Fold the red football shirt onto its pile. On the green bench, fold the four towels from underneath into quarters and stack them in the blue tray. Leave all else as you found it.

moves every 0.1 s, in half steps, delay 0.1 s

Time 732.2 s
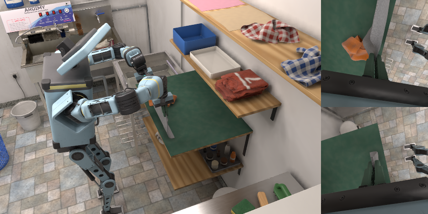C539 R492752534510598485405506470004e454676476 L466748602520598506407521471004e418710664

R464532488499500504500 L469522489e496594482
R464534488499500504500 L471530490498500502500e494586481
R464534488499500504500 L474536494499498504500e491566488
R464532488499500504500e502524483 L476538495499500506500e492550490
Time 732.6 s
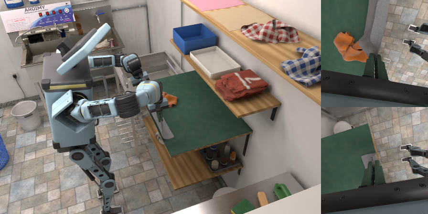C539 R484759531508598484405503470004e454678473 L459755600518598505406519471004e417727662

R465530489e504534481 L480538494499500506500e490542492
R471526490498500502500e503526485 L484532493499500506500e490532494
R480518494498500502500 L488522494499500504500e493522497
R489508496 L494512499
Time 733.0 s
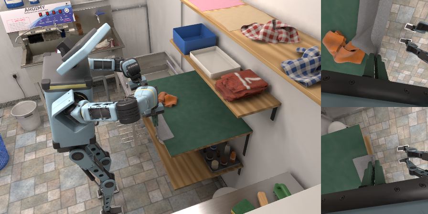C539 R477765529506598484405500470004e454683469 L455762599514599505406515471004e415736660

R496504499 L498506500
hold
hold
hold
